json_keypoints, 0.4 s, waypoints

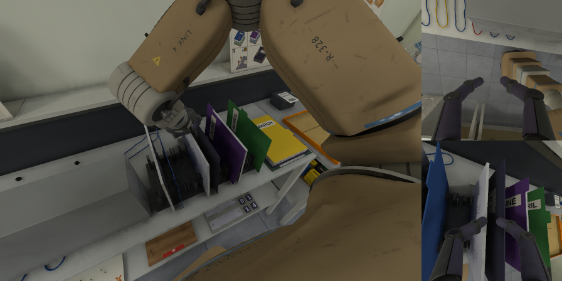R 451 -233 243, 42 -45 -79, -17 -89 42, 16, tips 0 -16 146, 0 16 147. L 318 411 347, 0 0 -100, 0 -100 0, 30, tips 0 24 146, 0 -23 147. Base. Head -37 46. Camera 83 -46 606, 56 -42 -72, -60 -80 0
{"right": {"points": [400.6, -178.7, 337.5, 454.1, -217.3, 235.7, 448.0, -249.0, 250.8], "thumb": [0.0, -16.4, 146.3], "index": [0.0, 15.8, 146.7]}, "left": {"points": [318.7, 411.2, 466.9, 318.4, 386.3, 346.9, 318.4, 436.1, 346.9], "thumb": [0.0, 23.6, 145.9], "index": [0.0, -22.9, 146.7]}, "base": [0.0, 0.0, 0.000], "head": [-0.638, 0.801]}

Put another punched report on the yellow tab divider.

{"right": {"points": [400.4, -177.6, 301.2, 454.0, -216.2, 199.5, 447.8, -248.1, 214.6], "thumb": [0.0, -16.1, 145.8], "index": [0.0, 14.8, 146.7]}, "left": {"points": [318.9, 411.3, 466.8, 318.6, 386.1, 346.8, 318.6, 436.4, 346.8], "index": [0.0, -23.2, 146.8]}, "base": [0.0, 0.1, 0.000], "head": [-0.636, 0.800]}
